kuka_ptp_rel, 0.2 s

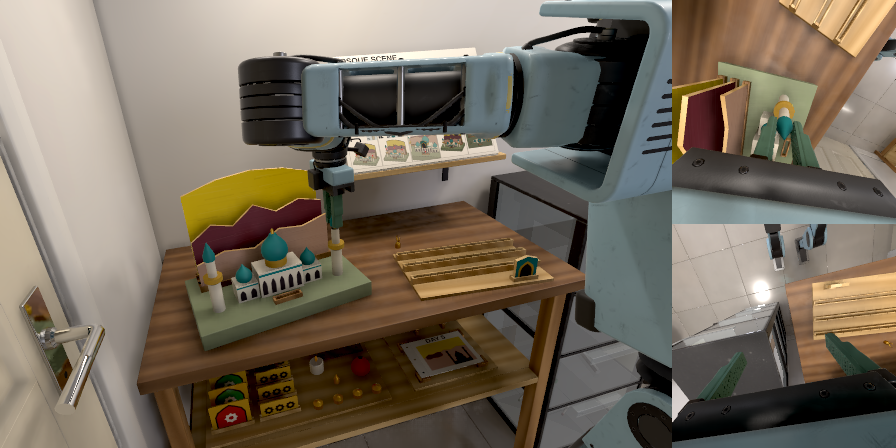R joints 100 38 -82 125 -86 97 -93, 341 -132 279, 0 0 -100, 0 100 0, 110. L joints 106 72 -108 102 -91 77 -50, 419 435 170, 0 0 -100, -98 -18 0, 21. Torso joints 504. Base. Camera -337 633 513, 88 -23 -41, -28 -96 -5

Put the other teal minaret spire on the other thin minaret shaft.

L: PTP_REL {A1 -0.39, A2 -0.12, A3 -0.11, A4 -0.18, A5 -0.17, A6 -0.45, A7 -0.02}
L: GRIP(0.0)
